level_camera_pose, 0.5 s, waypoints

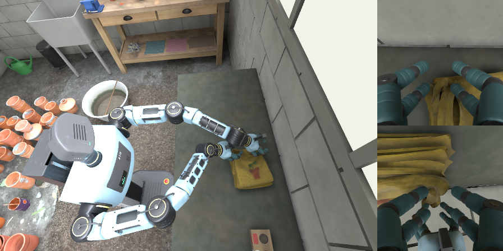R 148 900 361, 72 65 25, -21 -14 97, 30, tips 19 -23 132, 19 23 131, -19 23 131, -19 -23 131. L 278 900 373, 69 72 6, 4 5 -100, 30, tips 19 23 131, 19 -23 131, -19 -23 131, -19 24 131. Base. Camera 1805, -10 86 50, 99 11 0
R537725340572565525479486597030t500500500i500500500m500500500r500500500 L569725343569572506504505400030t500500500i500500500m500500500r500500500 B500500500

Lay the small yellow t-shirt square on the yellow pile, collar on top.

R537725343572565525479486597042t500495500i500506500m500507500r500494500 L569725346569572507504507400041t500506500i500494500m500493500r500505500
